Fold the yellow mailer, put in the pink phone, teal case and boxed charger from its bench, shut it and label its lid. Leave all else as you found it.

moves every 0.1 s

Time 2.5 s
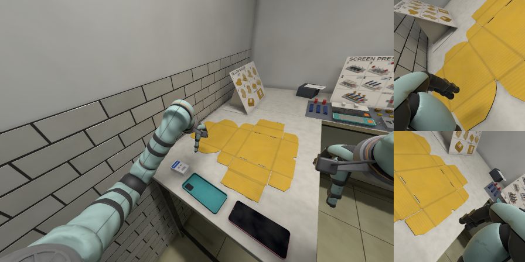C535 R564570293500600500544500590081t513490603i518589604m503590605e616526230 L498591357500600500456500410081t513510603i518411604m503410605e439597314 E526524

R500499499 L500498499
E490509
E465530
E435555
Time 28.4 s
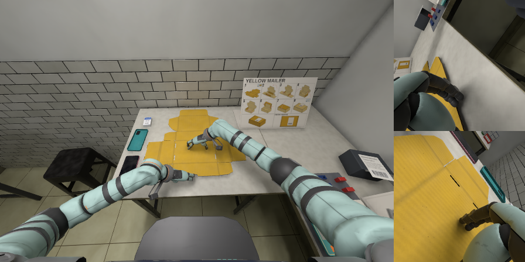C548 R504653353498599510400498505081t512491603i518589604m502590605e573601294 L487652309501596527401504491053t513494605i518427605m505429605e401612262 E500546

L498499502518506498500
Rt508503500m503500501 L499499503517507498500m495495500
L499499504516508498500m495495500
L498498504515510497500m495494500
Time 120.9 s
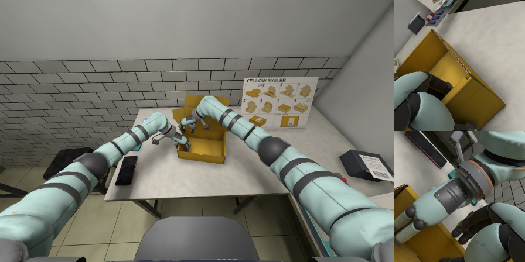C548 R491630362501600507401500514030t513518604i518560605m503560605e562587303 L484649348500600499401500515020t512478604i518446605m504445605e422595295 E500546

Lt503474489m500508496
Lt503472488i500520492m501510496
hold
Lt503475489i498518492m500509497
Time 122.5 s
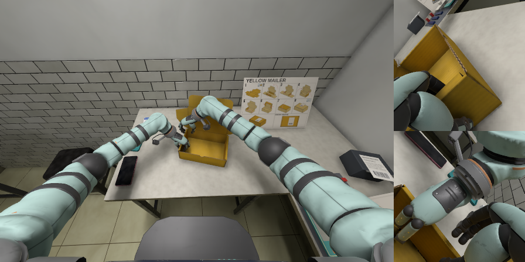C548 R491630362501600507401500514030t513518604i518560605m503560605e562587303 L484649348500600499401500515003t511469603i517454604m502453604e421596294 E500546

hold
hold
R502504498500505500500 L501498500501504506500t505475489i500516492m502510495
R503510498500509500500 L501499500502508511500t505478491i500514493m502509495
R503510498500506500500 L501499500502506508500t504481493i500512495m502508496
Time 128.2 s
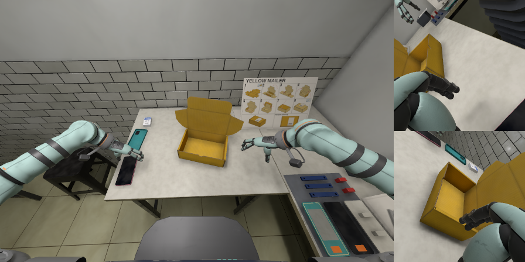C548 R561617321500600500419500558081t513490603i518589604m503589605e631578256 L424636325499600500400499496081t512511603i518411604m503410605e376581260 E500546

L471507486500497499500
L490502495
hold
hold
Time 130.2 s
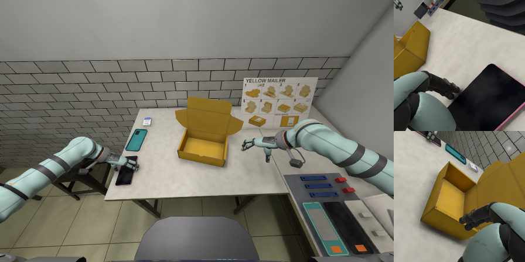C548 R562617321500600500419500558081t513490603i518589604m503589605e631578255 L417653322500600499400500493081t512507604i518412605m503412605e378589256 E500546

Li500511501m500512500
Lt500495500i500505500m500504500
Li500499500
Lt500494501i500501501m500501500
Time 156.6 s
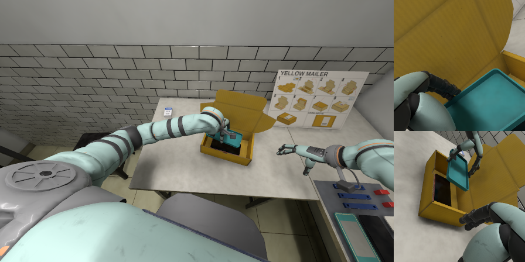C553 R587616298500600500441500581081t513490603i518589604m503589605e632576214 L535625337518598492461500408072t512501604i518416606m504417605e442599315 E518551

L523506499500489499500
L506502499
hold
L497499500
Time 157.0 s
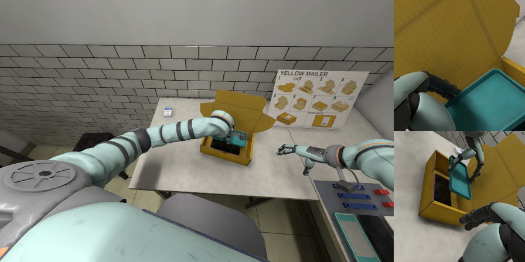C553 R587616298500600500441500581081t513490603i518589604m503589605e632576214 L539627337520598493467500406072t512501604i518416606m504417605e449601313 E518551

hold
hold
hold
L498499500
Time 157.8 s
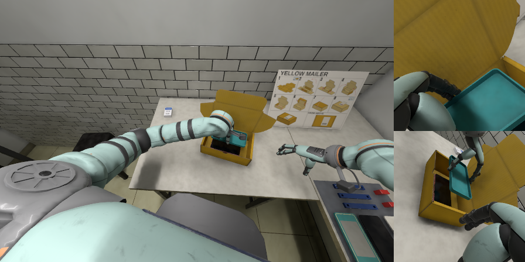C553 R587616298500600500441500581081t513490603i518589604m503589605e632576214 L539627337520598493467500406072t513501604i518416606m504417605e449601313 E518551

L499517499
L499535499
L499539499
L498536499
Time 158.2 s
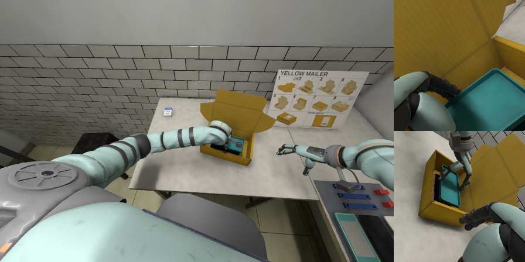C553 R587616298500600500441500581081t513490603i518589604m503589605e632576214 L539641337519598493467500406072t513502604i518416606m504417605e448604310 E518551

L498526499
L499516499
L499506500
L499501499
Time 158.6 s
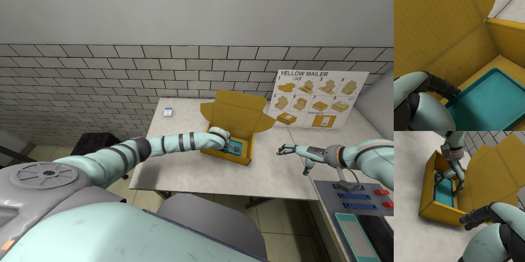C553 R587616298500600500441500581081t513490603i518589604m503589605e632576214 L539648337520598493467500406072t513502604i518416606m504417605e448607308 E518551

L499499499
hold
Lt500489501i499506501m500505500
Lt500496500i500502500m500502500
Lt500501500i500499500m500499500
Lt500501500i500499500m500499500
Lt500502500i500498500m500498500
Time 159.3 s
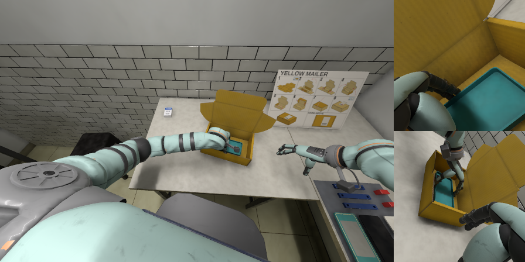C553 R587616298500600500441500581081t513490603i518589604m503589605e632576214 L539648337520598493467500406076t513504604i517415605m504415605e448607308 E518551

Lt500502500m500498500
Lt500506499m500495500
Lt500506499i500497499m500496500
hold
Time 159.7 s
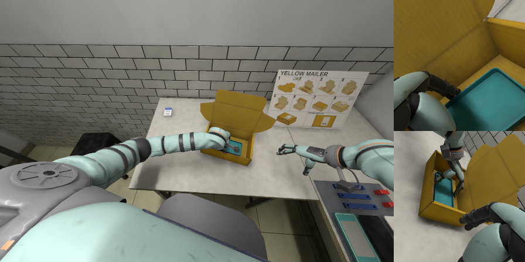C553 R587616298500600500441500581081t513490603i518589604m503589605e632576214 L539648337520598493467500406081t512509603i517414605m503411605e448607308 E518551

hold
Li500498499
hold
hold
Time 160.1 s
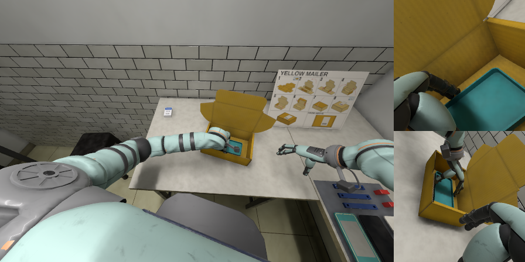C553 R587616298500600500441500581081t513490603i518589604m503589605e632576214 L539648337520598493467500406081t512511603i517414605m503410605e448607308 E518551

hold
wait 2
L499495499
L499477499e501493507
L499457500e502488511
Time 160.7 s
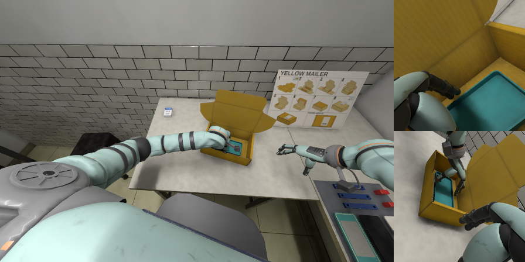C553 R587616298500600500441500581081t513490603i518589604m503589605e632576214 L539644337520598493467500406081t512511603i517415605m503410605e448605309 E518551

L499449500e504487512
L495451499e503488511
L479462496500498501500e490493506
L462473495501497502500
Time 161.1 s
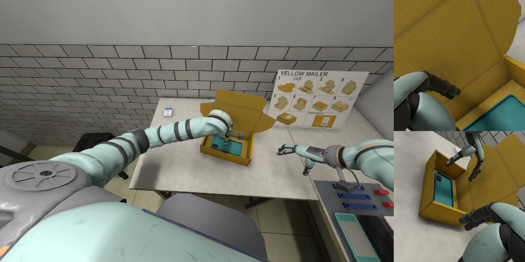C553 R587616298500600500441500581081t513490603i518589604m503589605e631576214 L535624336519598493468500405081t512511603i517415605m503410605e446601313 E518551

L452480496501496503500
L450485500500496503500
L450491508500495503500
L451497516501495504500
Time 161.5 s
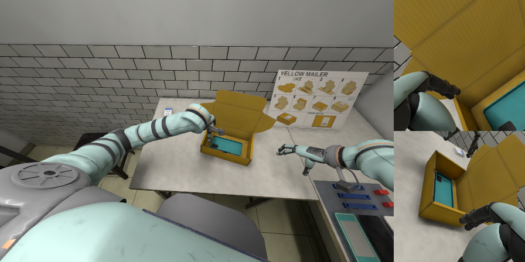C553 R587616298500600500441500581081t513490603i518589604m503589605e632576214 L515618337516599496474500403081t512511603i517414605m503410605e431600312 E518551

L454502523501495504500
L458506529500495503500
L461509533500494503500
L464511535501494504500
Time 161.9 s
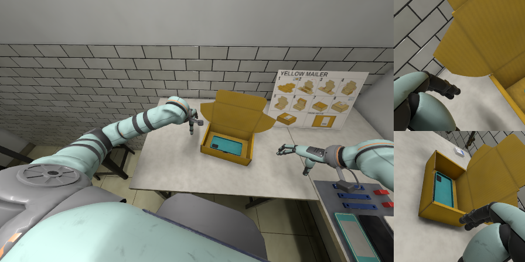C553 R587616298500600500441500581081t513490603i518589604m503589605e632576214 L496621350512599497482500402081t512511603i517414605m503410605e416595309 E518551

L466512536501495503500
L468512538501496503500
L469512539501495503500
L469512539501495503500
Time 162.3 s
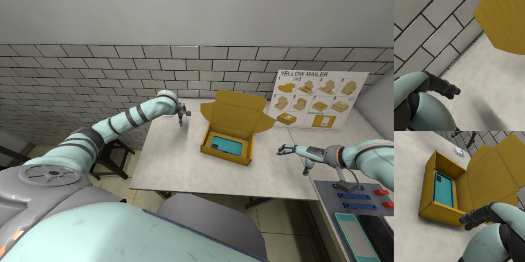C553 R587616298500600500441500581081t513490603i518589604m503589605e632576214 L482627367507600499489499401081t512511603i517414605m503410605e411592308 E518551

L469512539501496503500
L470512539501496503500
L469511539501495502500
L468510538501495502500
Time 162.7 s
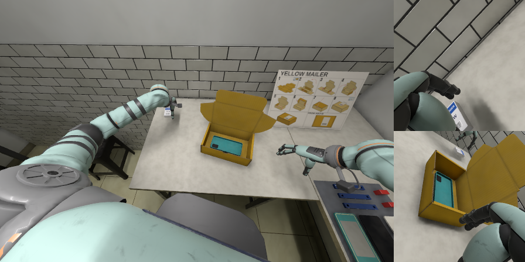C553 R587616298500600500441500581081t513490603i518589604m503589605e632576214 L468632385503600499495499400081t512511603i517414605m503410605e411590310 E518551

L468510538501496503500
L470508535501496503500
L482505520
L494501505
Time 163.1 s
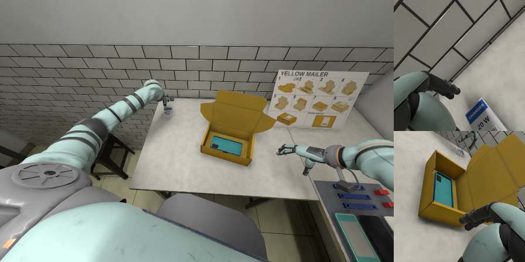C553 R587616298500600500441500581081t513490603i518589604m503589605e632576214 L456637399500600499501499400081t512511603i517413605m503410605e415588313 E518551

hold
hold
L501498499
hold
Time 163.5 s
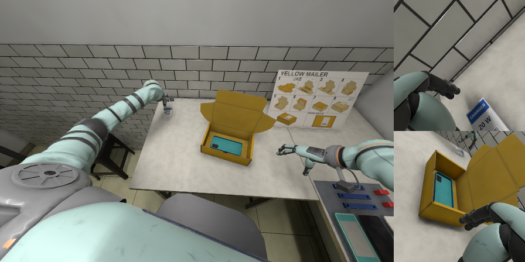C553 R587616298500600500441500581081t513490603i518589604m503589605e632576214 L456637399500600500501500400081t512511603i517413605m503410605e415588314 E518551

hold
hold
hold
hold
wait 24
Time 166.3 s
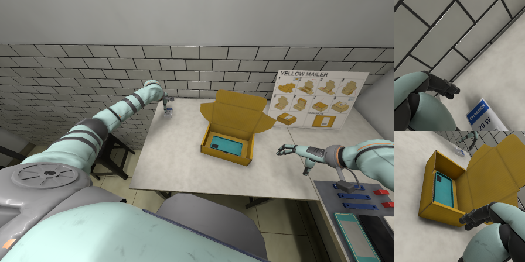C553 R587616298500600500441500581081t513490603i518589604m503589605e632576214 L456637399500600500501500400081t512511603i517413605m503410605e415588313 E518551

L499518500
L499536501e511510500
L500533500
L500521499
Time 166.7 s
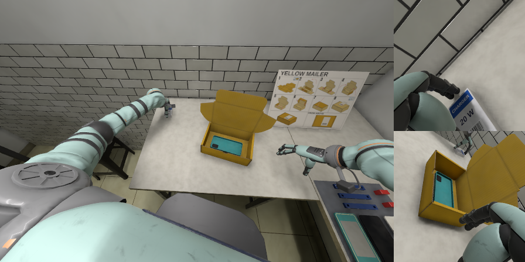C553 R587616298500600500441500581081t513490603i518589604m503589605e632576214 L456649400500600500501500400081t512511603i517412605m503410605e418591313 E518551

L500509499
L499501499
hold
hold
hold
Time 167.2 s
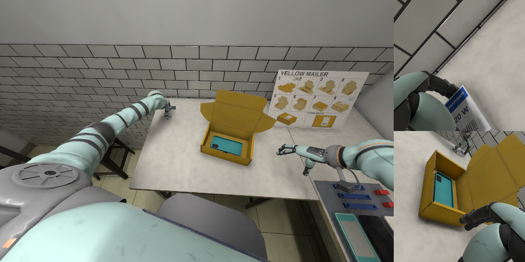C553 R587616298500600500441500581081t513490603i518589604m503589605e632576214 L456651400500600500501500400081t512511603i517412605m503410605e419592313 E518551

hold
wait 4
Lt500490501i500505500m500505500
Li500511500m500511500
Lt500491501i500507501m500512500
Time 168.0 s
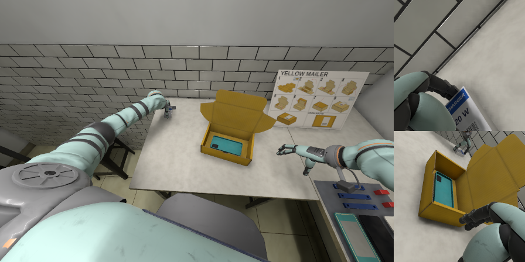C553 R587616298500600500441500581081t513490603i518589604m503589605e632576214 L456651400500600500501500400071t513503604i517420606m504418605e419592313 E518551

Lt500498500i501495498m500505500
Lt500496501i500497500m500499500
Lt500490501i500502500m500501500
Lt500486501i500508501m500504500
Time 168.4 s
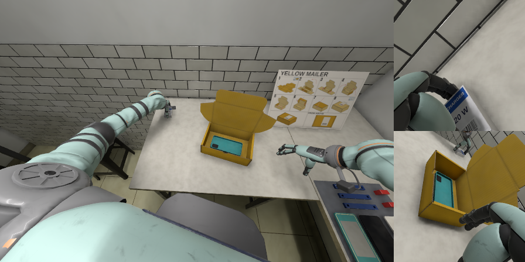C553 R587616298500600500441500581081t513490603i518589604m503589605e632576214 L456651400500600500501500400069t513500605i518418606m503419605e419592313 E518551

Lt500487500i500508501m500506500
Lt500487500i500508501m500507500
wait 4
L500498498
hold
hold
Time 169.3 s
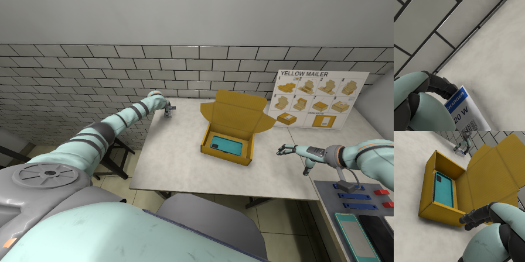C553 R587616298500600500441500581081t513490603i518589604m503589605e632576214 L456651399500600500501500400068t513499604i518419606m503419605e419592313 E518551

L500494499
L500488498
L501479496500501500500
L503473491500504500500
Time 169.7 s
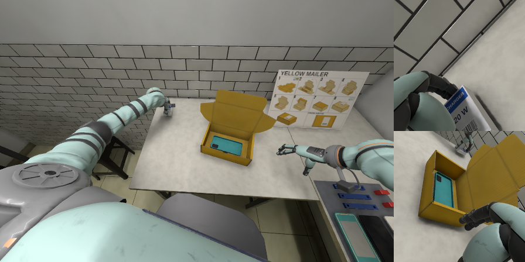C553 R587616298500600500441500581081t513490603i518589604m503589605e632576214 L456644398500600500499500400068t513499604i518419606m503419605e417590313 E518551

L509476480500510500500
L515482470500515500500
L517484466500517500500
L518485465499518500500
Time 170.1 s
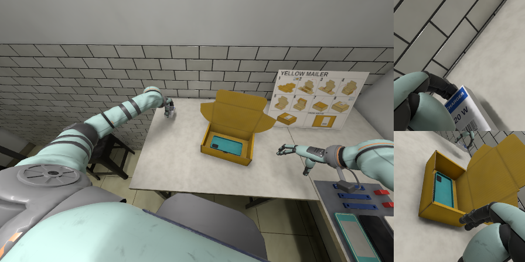C553 R587616298500600500441500581081t513490603i518589604m503589605e632576214 L463637386499600501477501403068t512499604i518419606m503419605e408588309 E518551

L519485465499519500500
L520486465499519500500
L522486465499518499500
L523487465499518499500
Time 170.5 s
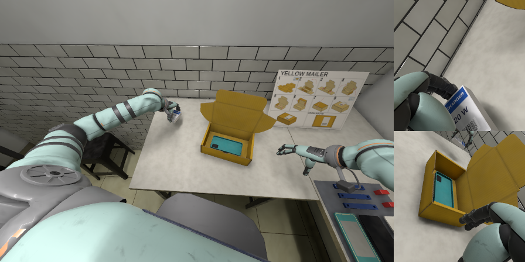C553 R587616298500600500441500581081t513490603i518589604m503589605e632576214 L472631371500600501451500413068t512499604i518419606m503419605e402585306 E518551

L524487466499519500500
L525487468499519500500
L526488469500518500500
L527489469500518500500
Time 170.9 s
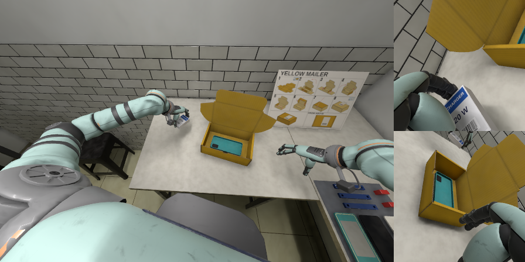C553 R587616298500600500441500581081t513490603i518589604m503589605e632576214 L483626357499600501429500429068t512499604i518419606m503419605e401584306 E518551

L529490470499519499500
L530491472499519499500
L531492474499518500500
L532492476499518500500
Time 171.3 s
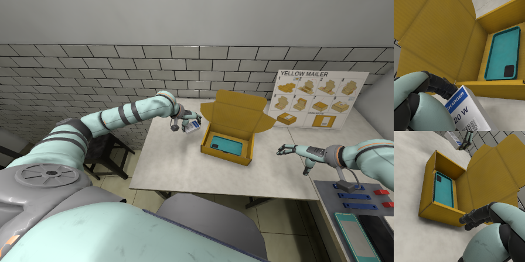C553 R587616298500600500441500581081t513490603i518589604m503589605e632576214 L497623345499600500412500452068t512499604i518419606m503419605e406584310 E518551

L533493479500518500500
L534495481500518499500
L535497483500518499500
L534498486500518500500
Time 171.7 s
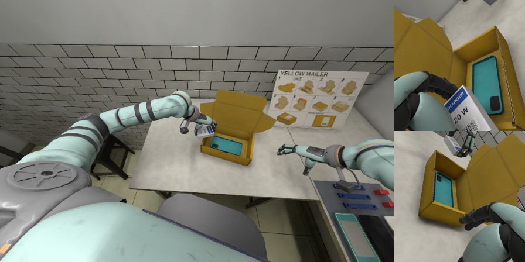C553 R587616298500600500441500581081t513490603i518589604m503589605e632576214 L512622338500600501403500478068t512499604i518419606m503419605e417585316 E518551

L535500489500518500500
L536502492499518499500
L535503496499518499500
L535505499500518500500
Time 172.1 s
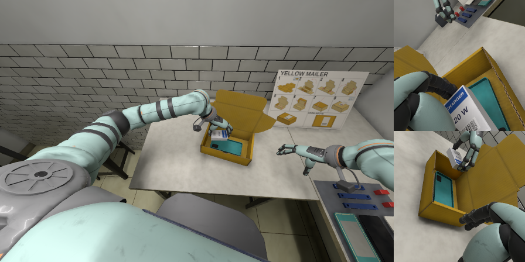C553 R587616298500600500441500581081t513490603i518589604m503589605e632576214 L528624335499600499400499506068t512499604i518419606m503419605e432587321 E518551

L535507502501518500500
L532507504501516499500
L518504502500510499500
L504500500
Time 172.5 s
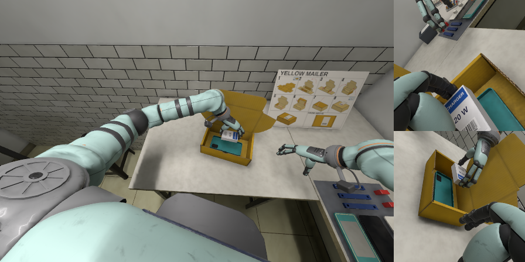C553 R587616298500600500441500581081t513490603i518589604m503589605e631576214 L539627336499600500403500525068t512499604i518419606m503419605e447587323 E518551

hold
hold
hold
hold
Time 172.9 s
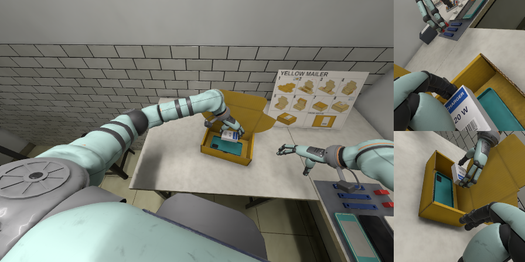C553 R587616298500600500441500581081t513490603i518589604m503589605e632576214 L539627336500600500403500525068t512499604i518419606m503419605e448587323 E518551

L499499500
L499499501
hold
hold
hold
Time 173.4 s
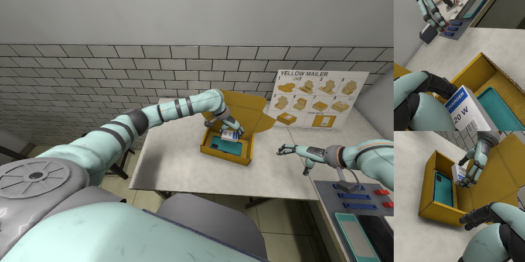C553 R587616298500600500441500581081t513490603i518589604m503589605e632576214 L539627337500600500403500525068t512499604i518419606m503419605e448587323 E518551

L498516499
L499534499
L499537499
L498533500
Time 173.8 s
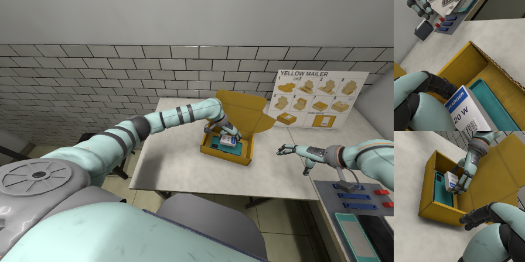C553 R587616298500600500441500581081t513490603i518589604m503589605e632576214 L539639336500600500403500525068t512499604i518419606m503419605e449593319 E518551

L498524499
L499515499
L499507499
hold
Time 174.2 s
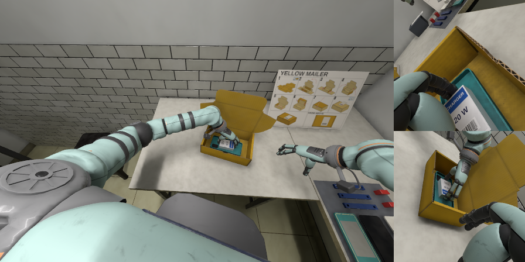C553 R587616298500600500441500581081t513490603i518589604m503589605e632576214 L539647336500600500403500525068t512499604i518419606m503419605e450596317 E518551

hold
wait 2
Lt501491501i499505501m500505500
Lt500497500i500502500m500502500
Lt500501500i500499500m500499500
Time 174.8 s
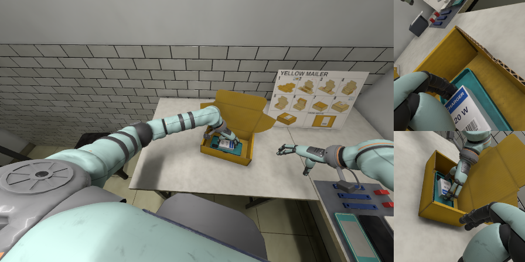C553 R587616298500600500441500581081t513490603i518589604m503589605e632576214 L539647336500600500403500525069t513501604i517419606m503419605e450596317 E518551

Lt500501500m500498500
Lt500501500i500498500m500498500
Lt500502500i500497500m500497500
Lt500506500i500495499m500495500
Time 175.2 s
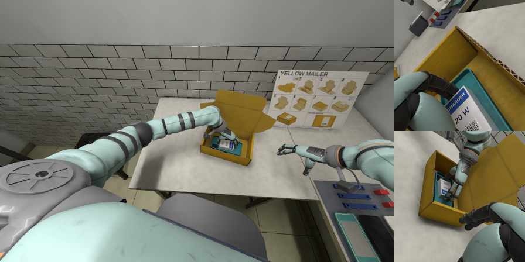C553 R587616298500600500441500581081t513490603i518589604m503589605e632576214 L539647336500600500403500525075t513503604i518415605m503416605e450596317 E518551

Lt500509499i500495499m500494500
Lm500495500
hold
Lt500501500
hold
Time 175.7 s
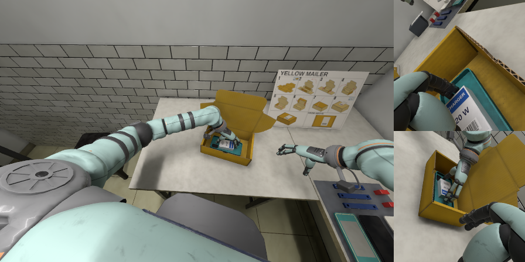C553 R587616298500600500441500581081t513490603i518589604m503589605e632576214 L539647337500600500403500525081t512511603i518411604m503410605e450596317 E518551

L499495499
L499477499
L499459500
L499452500
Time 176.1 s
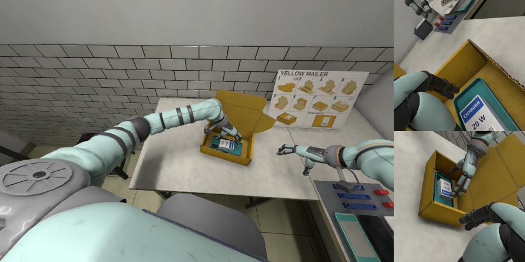C553 R587616298500600500441500581081t513490603i518589604m503589605e632576214 L539635337500600500403500525081t512511603i518411604m503410605e448592319 E518551

L499454499e498481511
L499471499
L499489499
hold
